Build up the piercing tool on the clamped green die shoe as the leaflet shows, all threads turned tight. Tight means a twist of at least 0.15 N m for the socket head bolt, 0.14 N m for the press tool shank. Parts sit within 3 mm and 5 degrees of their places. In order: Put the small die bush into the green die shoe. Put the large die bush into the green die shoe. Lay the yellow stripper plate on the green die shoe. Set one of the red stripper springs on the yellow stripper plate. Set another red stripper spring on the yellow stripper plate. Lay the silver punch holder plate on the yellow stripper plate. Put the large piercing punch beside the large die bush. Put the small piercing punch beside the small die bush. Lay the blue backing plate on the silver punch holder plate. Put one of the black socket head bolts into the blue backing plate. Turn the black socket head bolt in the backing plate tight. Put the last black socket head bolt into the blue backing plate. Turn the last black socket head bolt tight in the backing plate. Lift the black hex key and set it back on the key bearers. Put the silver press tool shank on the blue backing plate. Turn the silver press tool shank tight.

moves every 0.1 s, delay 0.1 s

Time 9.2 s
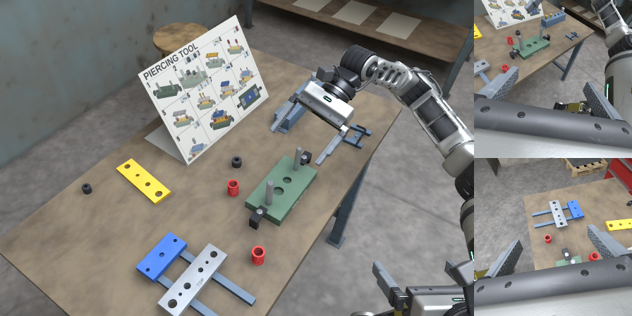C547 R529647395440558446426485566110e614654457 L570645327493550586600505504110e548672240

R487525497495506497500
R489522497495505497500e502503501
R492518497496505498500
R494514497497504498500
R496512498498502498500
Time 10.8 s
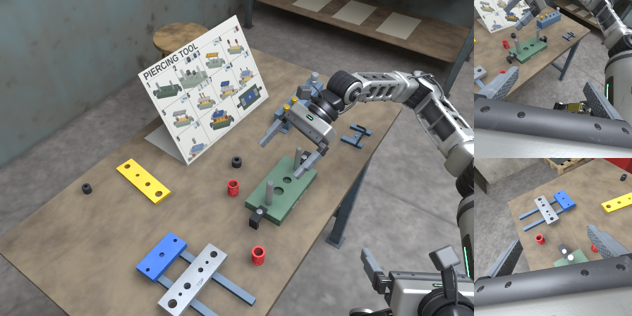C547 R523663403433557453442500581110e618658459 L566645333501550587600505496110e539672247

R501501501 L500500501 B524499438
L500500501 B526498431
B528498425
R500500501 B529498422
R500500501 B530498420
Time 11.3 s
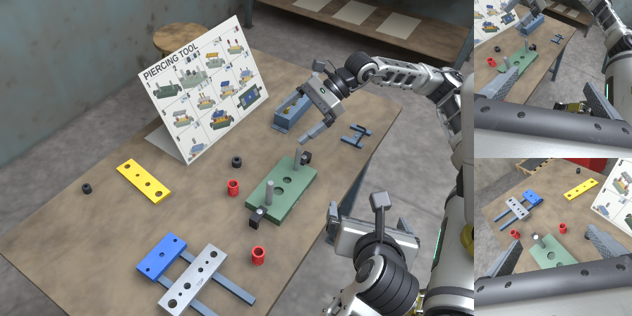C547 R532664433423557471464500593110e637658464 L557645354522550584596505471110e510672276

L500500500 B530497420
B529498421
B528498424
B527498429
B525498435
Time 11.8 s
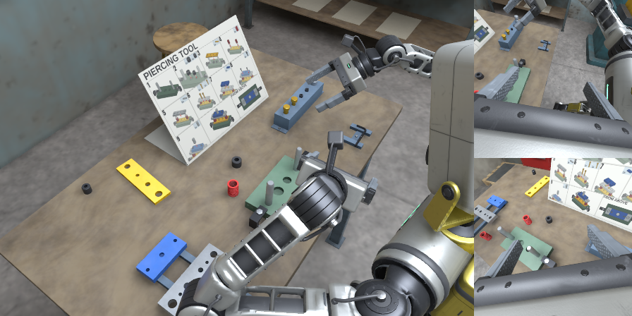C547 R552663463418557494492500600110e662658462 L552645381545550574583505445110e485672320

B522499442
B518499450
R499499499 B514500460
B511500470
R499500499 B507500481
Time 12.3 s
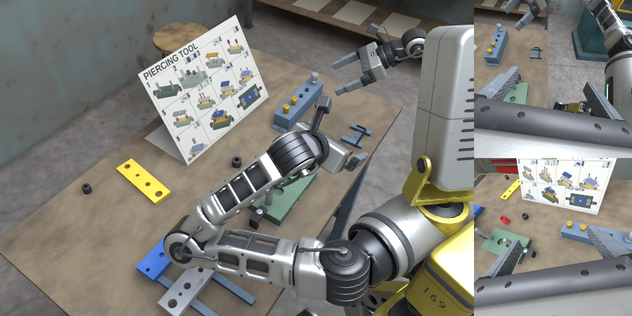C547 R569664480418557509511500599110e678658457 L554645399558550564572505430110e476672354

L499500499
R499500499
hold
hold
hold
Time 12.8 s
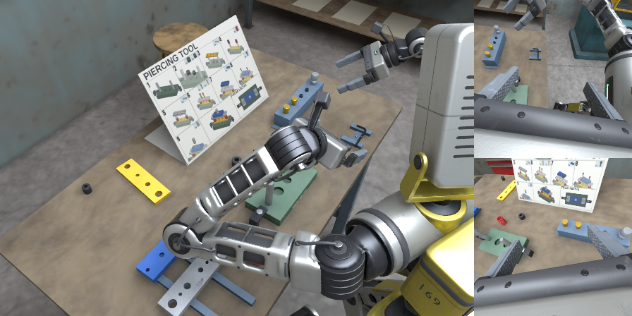C547 R570663481418557511513500599110e680658457 L554645400560550563570505429110e475672359

hold
hold
L482506503499497500500
L464513507499493501500
L452517508499491501500
L450518509498490501491
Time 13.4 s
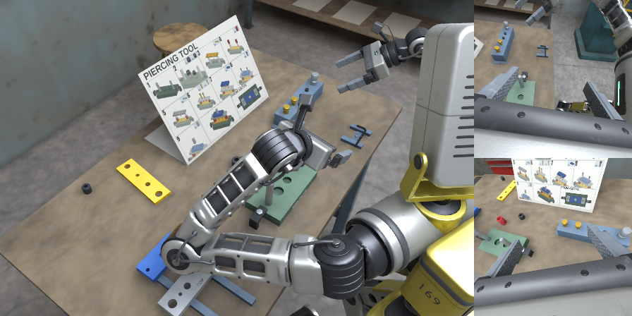C547 R570663481418557511513500599110e680658457 L544648402555551566574505433110e474677353

L448519510497488501500
L447519510497487502493e503519469
L447519509498486502500
L447519509497485501493
L447519509497485501500
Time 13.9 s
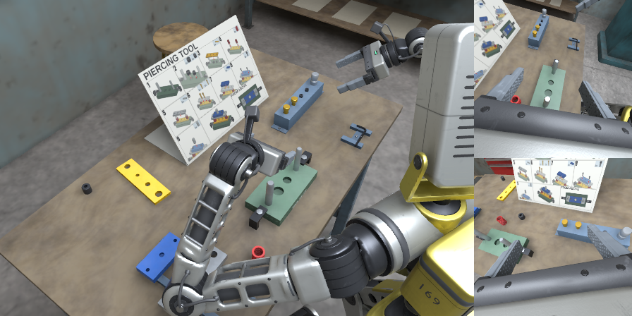C547 R570664481418557511513500599110e680658457 L516658407539555574587504451088e475689335

L446519510497484501494
L446519510497484501500
L446519509497483501493
L446519509497483501500e503504492
L447519509496483500493e502503496
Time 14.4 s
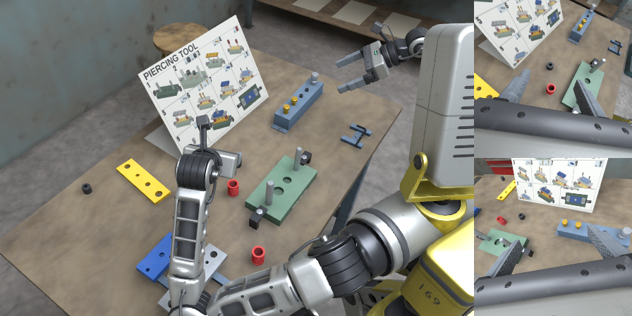C547 R570663481418557511513500599110e680658457 L488668411516559579598503478074e478693325

L447519509496483500500
L446519508497482500494
L446519508497482500500
L447519508497483499493
L447519508497483499500
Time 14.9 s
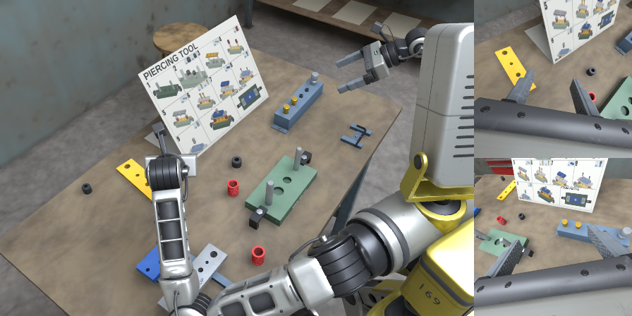C547 R570663481418557511513500599110e680658457 L459679415492565576600502509055e478693323

L447519508497483499493e498500513
L447519508498484499500e498501517
L447519508498484499500e498500519
L448519508498485499500
L448519509498485499500
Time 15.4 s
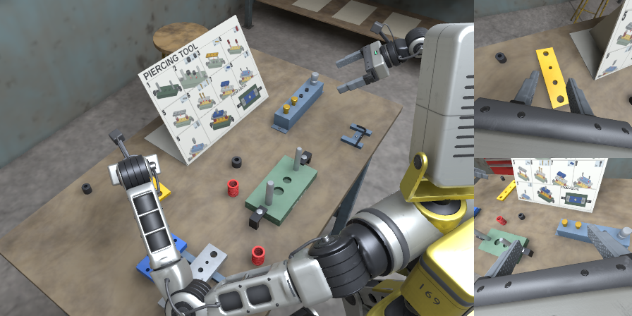C547 R570664481418557511514500599110e680658457 L434688418475569568594501534047e477692330

L449520509498486499500
L449520509498487499500
L449520508499488499500
L451520508499488500500
L459518507499490500500
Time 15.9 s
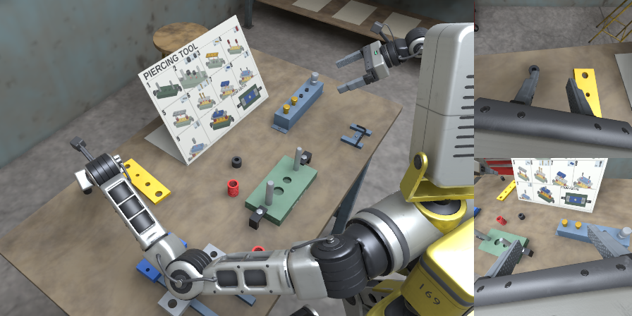C547 R570663481418557511514500599110e680658457 L406700422462572558583500555047e476688344

L469515507500493500500
L483508505
hold
L499498502
hold
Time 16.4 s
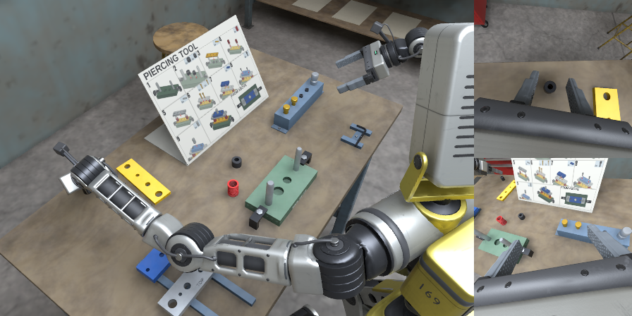C547 R570663481418557511513500599110e680658457 L393706424457573553577499564047e476681356

L500499501
L500500501
L500507500499499500500
L500513501499499500495
L500516501
L500515501500500500496
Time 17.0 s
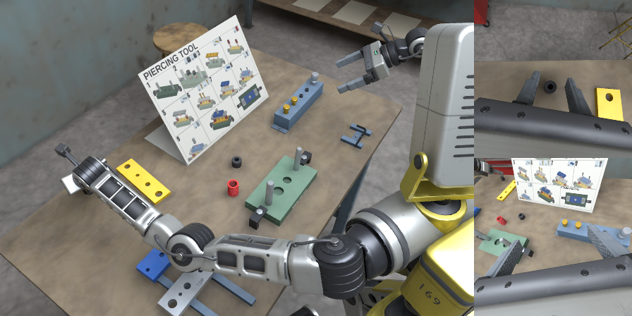C547 R570664481418557511513500599110e680658457 L393709424456573552576500564042e476682356

L500512500
L500506500
L500502500
hold
L500500500500500500462
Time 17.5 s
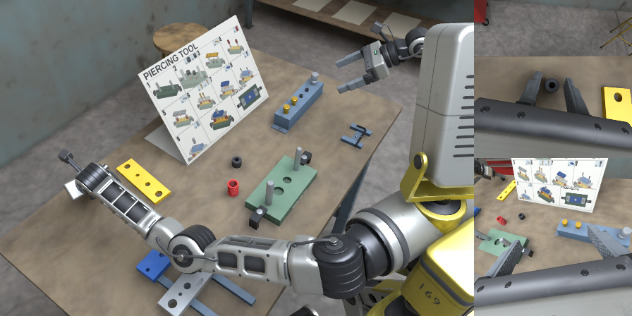C547 R570663481418557511513500599110e680658457 L393714424456573552576500564038e477683356

hold
hold
hold
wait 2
L503483500
L509466501
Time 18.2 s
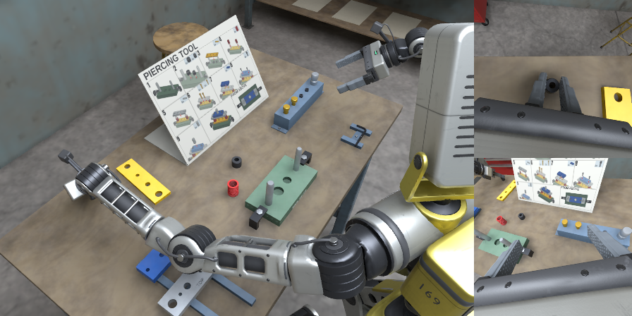C547 R570664481418557511513500599110e680658457 L393714424456574552576500564023e477683356

L522457501e498504489
L535461501e499511483
L544468500
L550474501
L554479502
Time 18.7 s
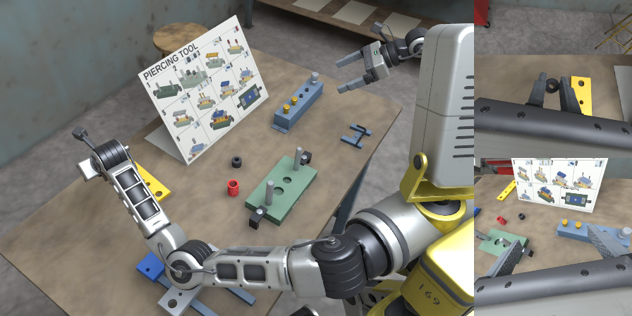C547 R570663481418557511513500599110e680658457 L409694425455573552576501565023e476686349

L555483502
L556486502
L556488502e504510499
L557490502
L557492503
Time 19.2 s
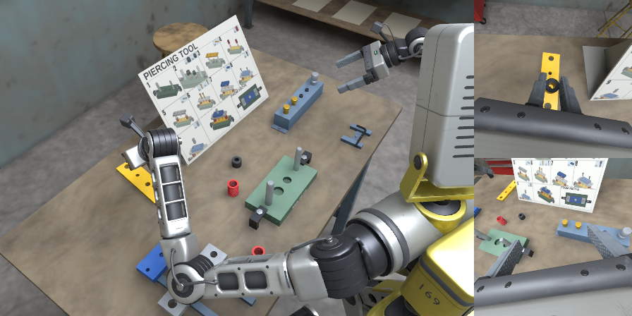C547 R570663481418557511513500599110e680658457 L435686426455573552576501565023e477691343

L557494503e498495501
L557495502e494486497
L557496501e493481500
L558498502500501499500e494480506
L558500503e495480512
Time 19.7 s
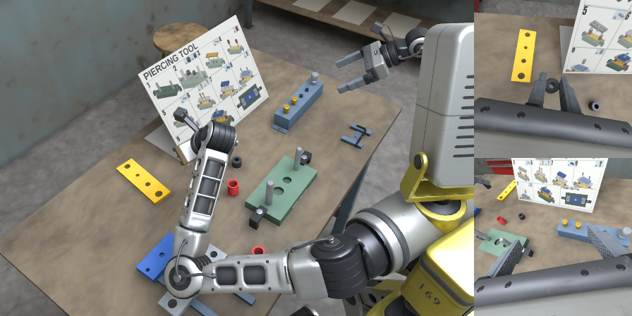C547 R570663481418557511513500599110e680658457 L469682427455573552576501565023e475688344

L558502503e498480520
L558503502e500479525
L558505502e502478530
L557507502e505477534
L556509502e509478538
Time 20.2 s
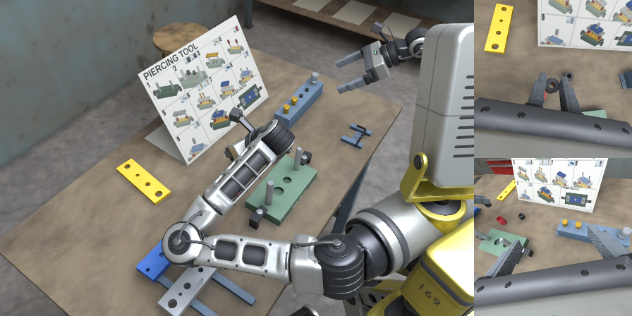C547 R570664481418557511513500599110e680658457 L499684428456573552577500564023e474677355

L556513502e514476541
L554518502e519477542
L550525502e522480540
L544531501e522483535
L530535501e515489523
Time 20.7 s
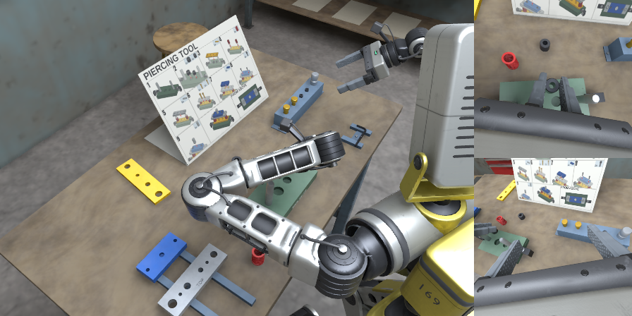C547 R570664481418557511513500599110e680659457 L525692429456573552577501564023e483665376

L515534500e510492512
L505522500e503497504
L501507500e500498500
hold
hold
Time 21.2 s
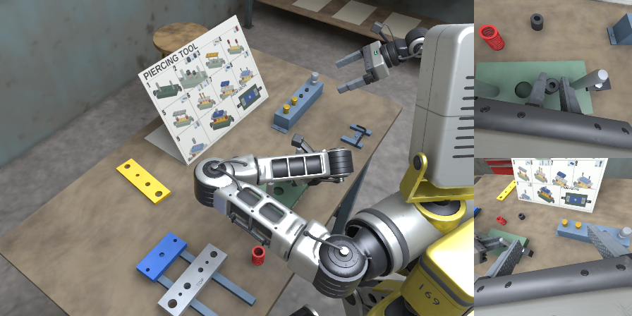C547 R570664481418557511513500599110e680659457 L533705429456573552577500564023e488661383

hold
hold
L500502500e499497500
L501504500e500495501
L501506500e500494501
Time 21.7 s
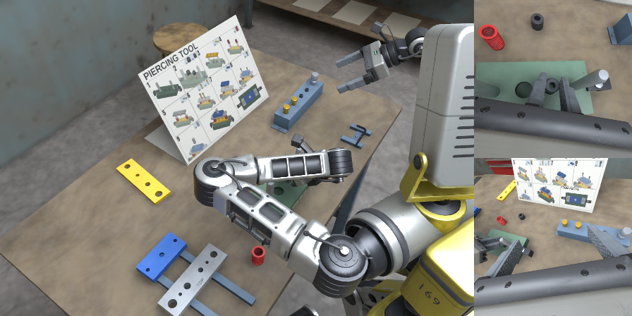C547 R570663481418557511514500599110e680658457 L533705430456573552577500564023e487661383

L500508500e499495500
L500508500e501495501
L500509500e500496501
hold
L500502500
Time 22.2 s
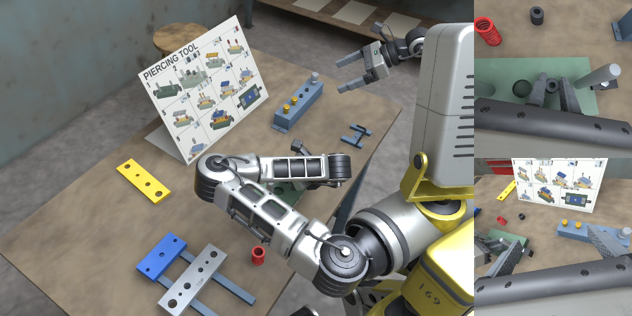C547 R570663481418557511513500599110e680658457 L533710430456573552577500564023e488658384

hold
hold
L500500500500501500512
hold
hold
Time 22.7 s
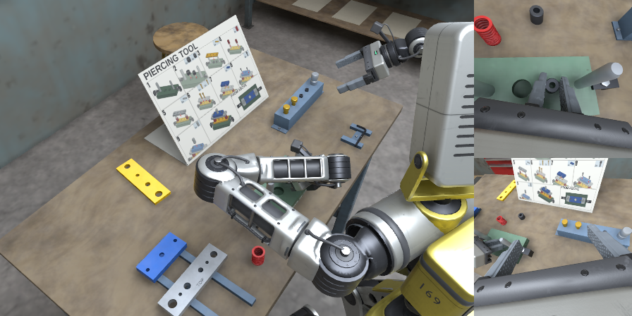C547 R570664481418557511513500599110e680658456 L533710430457573552577500563034e488658384

hold
R498501499 L500497500
R485506493500499500500 L498485500500499499500e499480496
R471513487500497500490 L492473500499499498500e495468487
R461517483500496500500 L478470501497499497503
R457518481500496501488 L463474501496499497509
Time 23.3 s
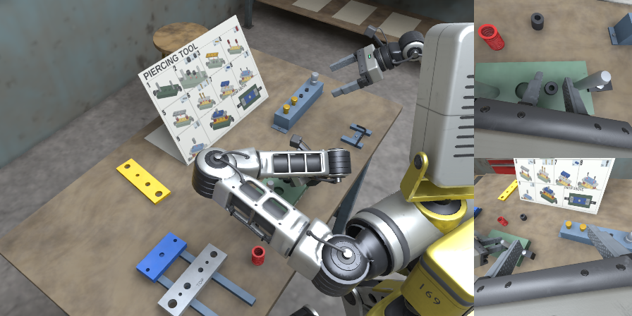C547 R566665479418557510512500599110e676659459 L533706430457574552577500564035e487651381

R456519480500496501500 L452481502495499496500
R457520481500495501489 L449488501494499495506
R457520481500494501500 L448494502494498495500
R457521481500494501490e462506510 L448497502494498495507
R457521480500495501500e461505507 L448500501493498494500
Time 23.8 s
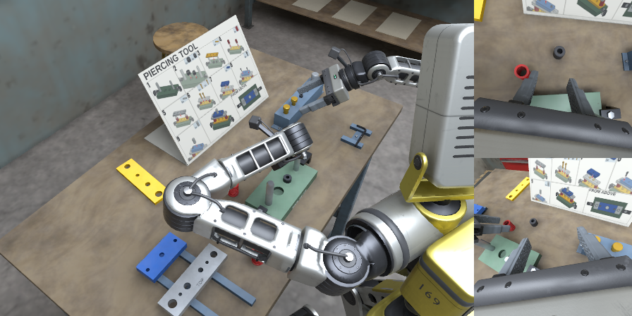C547 R541676468417556502502500600079e657662466 L508695430462582543575500566050e475649358

R457521480500495501489e461506505 L448502501493498494507
R458522481500494501500 L448504501493498494500e496505481
R458522482500494501495 L448503502494498494506
R459523482500495501500 L448504502494498495500
R460526482500495501500 L448507501493499495507
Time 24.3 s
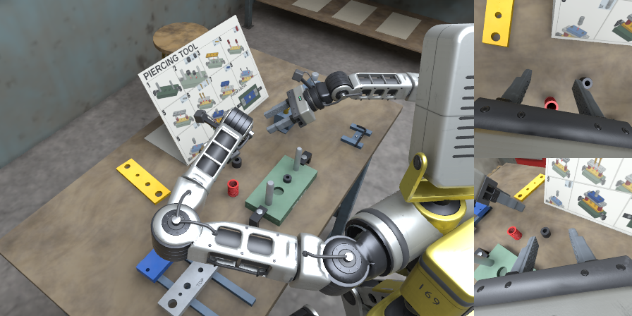C547 R520687458417555494493500600053e636665468 L483696431470590532573500568070e472652346

R461528483500495501500 L449508501494498494500
R464529484500496501500 L449509502494498494500
R474526488500498501500 L449511502494498495500
R485522493500499501500 L450513502495499495500
R494513498 L452515502495499496500
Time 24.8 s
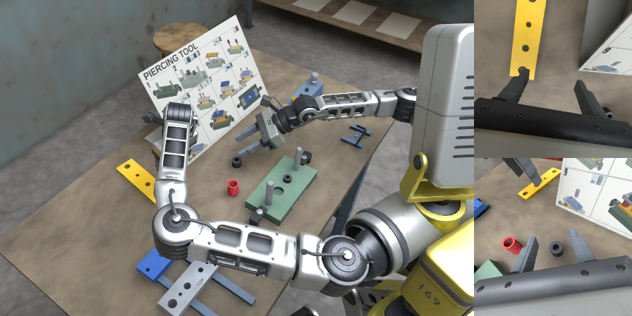C547 R499702448417553486484500599053e617674463 L452701431481596519570500571077e472655350

L454517502496499497500
L465519501497499498500
L477519500498499498500
L489512501
L496504501
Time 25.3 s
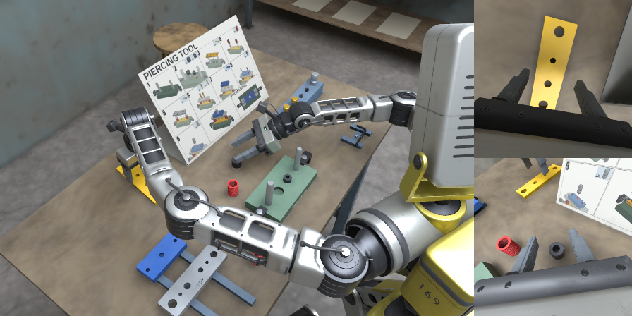C547 R497706448416553486484500599053e615676462 L432710432488598513569499572077e476659363

hold
hold
R500507500500499500500
R500515500500499500495
R500518499
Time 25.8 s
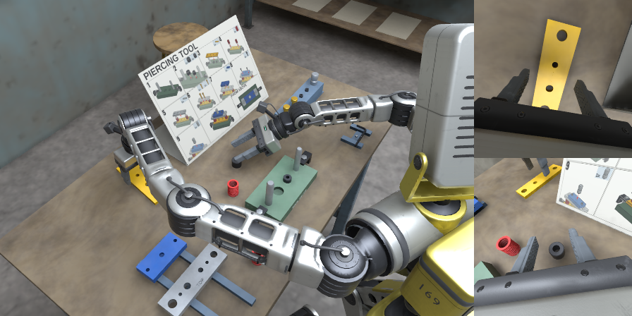C547 R498706448416553486483500599053e615676462 L431711432488598512569499572077e476659364

R500516499500500500496
R500512500
R500507500
hold
hold
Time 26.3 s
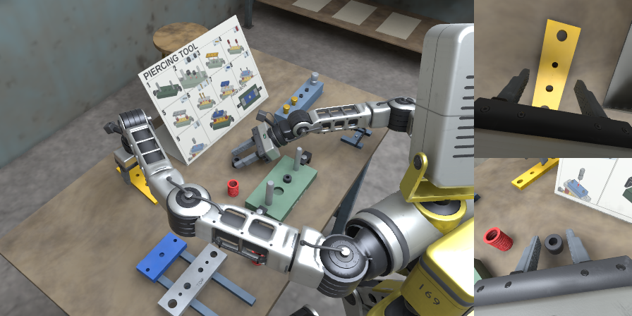C547 R498714448416553485483500599044e615680461 L431711432488598512569499572077e476659364

R500500500500500500460
R500500500500500500460
R500500500500500500490
R500500500500500500490
R500500500500500500490
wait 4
R501483500
R502466498
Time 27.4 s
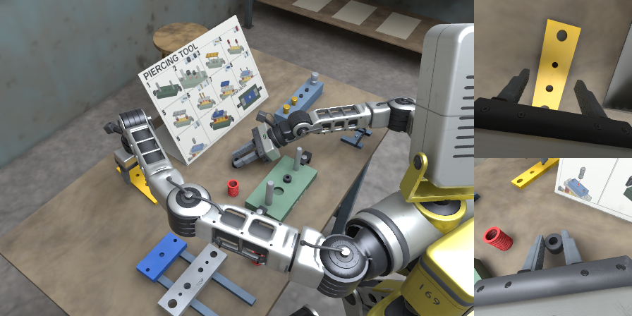C547 R498714447417553485483500599029e615680461 L431711432488598512569499572077e476659364

R507454493
R513453486
R521457478e516472508
R527466471e518476507
R532478465e521486506
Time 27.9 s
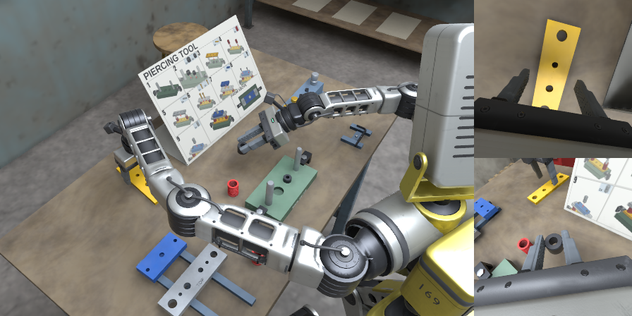C547 R503693442416553486483500599029e620669465 L431711432488598512569499572077e476659364

R535489462e519496504
R536500461
R534512463
R527527471
R518537480
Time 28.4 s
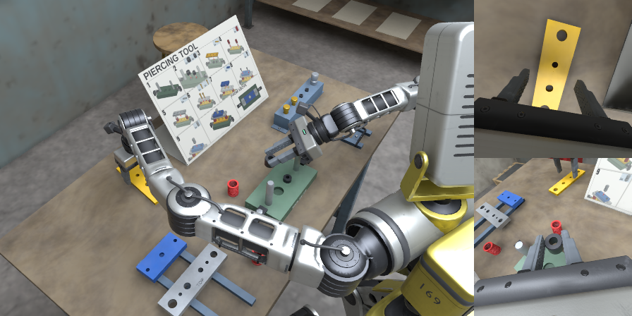C547 R521688423416553486483500599029e629668467 L431711432488598512569499572077e476659364

R509539490e506526497
R503533496
R500519499
R500507500
hold
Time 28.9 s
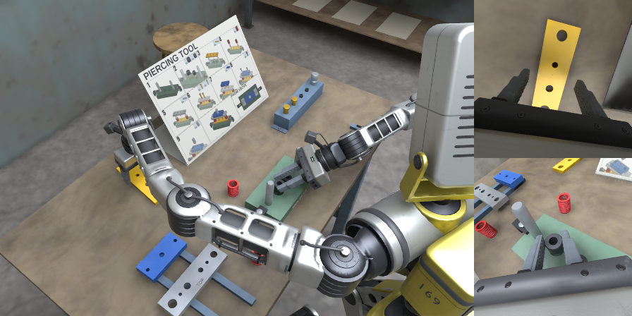C547 R526705417416553485483500599029e632680466 L431711432488598512569499572077e476659364

hold
R500501501 L500507500499500500500
R500503501 L501514500499500500497
R500506500 L500517500
R500507500 L500515500500500501496
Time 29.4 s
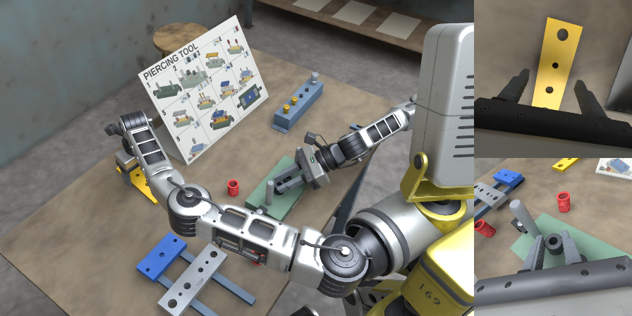C547 R526706418417553485483500599029e632680465 L431714432488599512569500572074e476660364

R500509500 L500511500
R500510500 L500506500
R500506500
hold
hold
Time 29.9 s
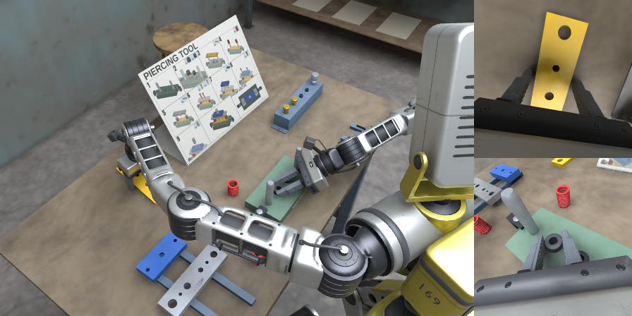C547 R526710418416553485483500599029e633683465 L431719432487598512569501572070e476662364

L500500500500500500460
L500500500500500500460
L500500500500500500460
L500500500500500500490
L500500500500500500490
L500500500500500500490
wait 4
R500501500500500500511
hold
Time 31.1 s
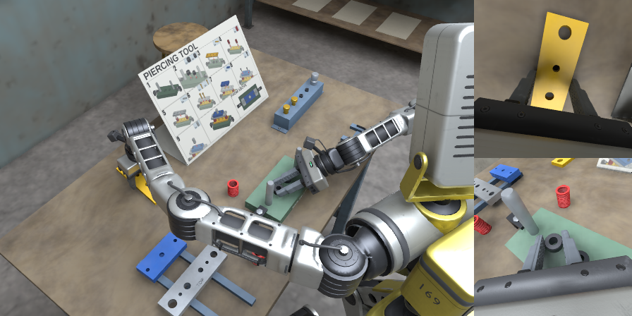C547 R526710418416553485483500599029e633683465 L431719432487598512569501572056e476662364

hold
hold
R500492501500501500500 L502492499500501500500
R501478501e497483504 L505477498500503500500
R504464505501502500500 L513463494500508500500
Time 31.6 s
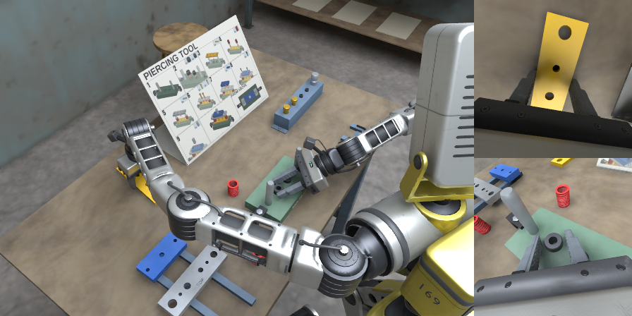C547 R526709418416553486484500599040e633683465 L431718432487599511569501572056e476662363

R510457514501503500500 L527457488501513500500
R517458522500504499500 L537463483501516500500e490483463
R522464529500505499500 L543470483501517500500e493486464
R525471535500505499500 L545477485500518499500
R527477539500505499500 L544481487500518499500
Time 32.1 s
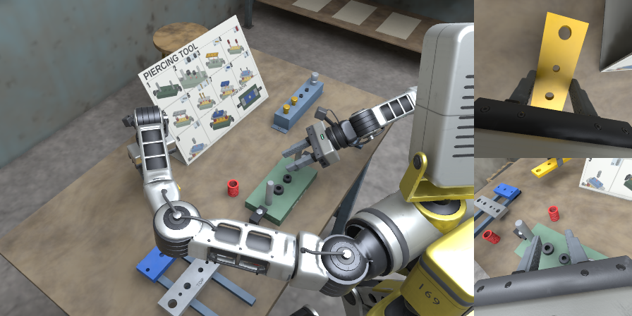C547 R533689427416554492490500599040e641668468 L446701425490598515584501554056e472654348

R528482541500506500500e543486495 L543482489500519500500
R530486542500506500500 L543484490500519500500
R531490543500506499500 L542486492500519499500
R530492543500506499500 L542487493500518499500
R530494543500506499500 L542487495500519500500
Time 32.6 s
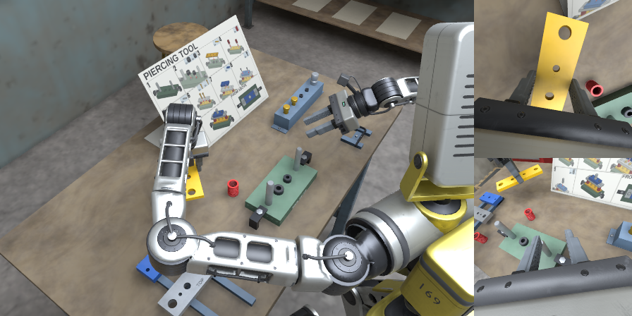C547 R548680449416555500500500600040e663662464 L468694419496598517597501523056e471653339

R531496543500506499500 L543488496500519500500
R531499543500506499500 L543490497500519500500
R531502543500505499500 L543490498500518499500
R528505539500504499500 L544490500500518499500
R522507531500503499500 L546491501501519500500
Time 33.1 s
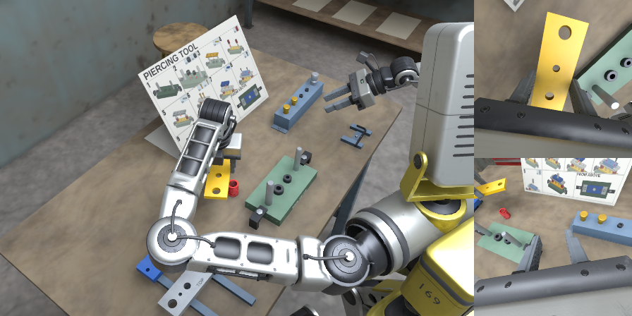C547 R564679472418556509510500599040e679663457 L491689417502599517599500489056e472651340

R514508520 L548492503501519500500e504491518
R507504509500501500500e504498497 L549492504500518500500e506489524
R502501502 L551493507500518499500e508490530
L552495509500517499500e510491534
L546500510500514500500e511494533
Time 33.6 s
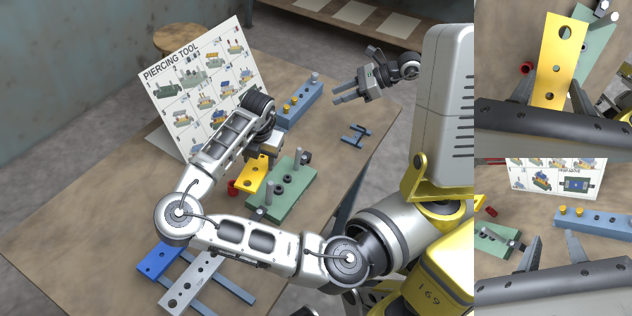C547 R570681481418557511514500599040e683663455 L517686420508598516590500456056e474647352

L534506508500509500500e509499526
L519507505500505500500e505501515
L507503502e502499505
hold
L500498500
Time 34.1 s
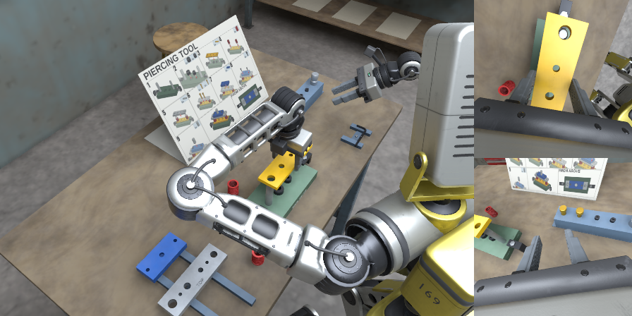C547 R570681481418557511514500599040e683663455 L532688423510599514582500442056e478646363

hold
L500499500
L499501500501500499500
L499503500
L500506499
L501512499
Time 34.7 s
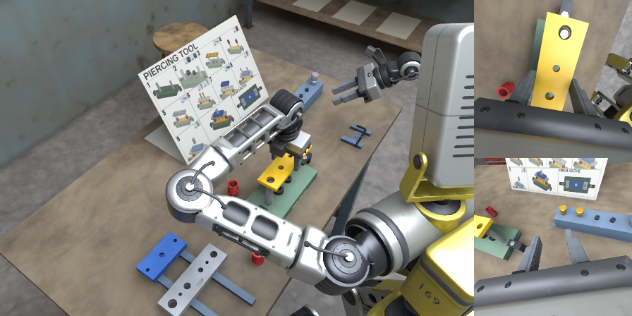C547 R570681481418557511514500599040e683663455 L532690423511598515582500442056e478647363

L500519500
L500524500
L500526500
L500525500
L500522500
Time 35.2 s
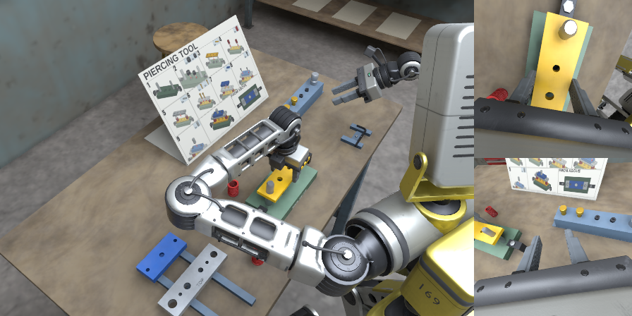C547 R570681481418557511514500599040e683663455 L532703423511598515582500442056e477652363

L500515500
L500506500
hold
hold
L500501500500500500510
hold
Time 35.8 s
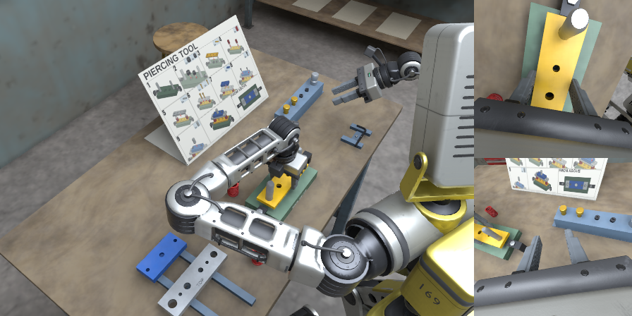C547 R570681481418557511514500599040e683663455 L532709423511598515582500442056e476656363

hold
hold
L499498500500500499500
L496487502502499498500
L491475505506497496500
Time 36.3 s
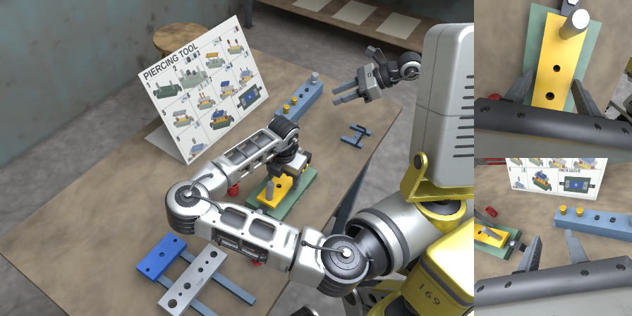C547 R570681481418557511514500599040e683663455 L532708423511598515582500442066e476656363

L481469510513495492500
L471467516519493487500e488503455
L465468519524491485500e489508447
L463468521527489485500
L461470520527490487500
